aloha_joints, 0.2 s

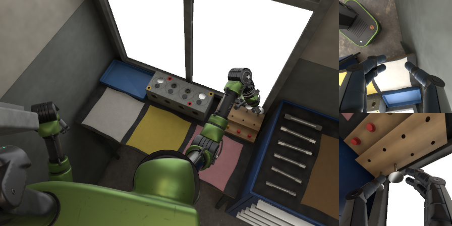R joints 32 30 74 -42 -108 -72, 527 -600 113, 13 -17 -98, 84 54 1, 42, tips 0 -30 146, 12 29 146, -12 29 147. L joints 0 4 132 -25 -102 -153, 468 268 214, 0 0 -100, 76 64 0, 40, tips 0 29 146, 12 -28 147, -12 -28 147. Torso joints 648. Base. Camera -28 -263 1247, 44 4 -90, -6 -100 -7
[0.007, 0.074, 2.296, -0.433, -1.774, -2.667, 0.32, 0.000, 0.029, 0.146, 0.012, -0.028, 0.147, -0.012, -0.028, 0.147, 0.565, 0.532, 1.287, -0.737, -1.876, -1.265, 0.33, 0.000, -0.030, 0.146, 0.012, 0.029, 0.146, -0.012, 0.029, 0.147, 0.648, 0.000, 0.000, 0.000]

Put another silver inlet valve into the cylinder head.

[0.007, 0.074, 2.296, -0.433, -1.774, -2.667, 0.32, 0.000, 0.029, 0.146, 0.012, -0.028, 0.147, -0.012, -0.028, 0.147, 0.564, 0.531, 1.288, -0.737, -1.877, -1.265, 0.31, 0.000, -0.028, 0.146, 0.012, 0.027, 0.146, -0.012, 0.026, 0.147, 0.648, 0.000, 0.000, 0.000]
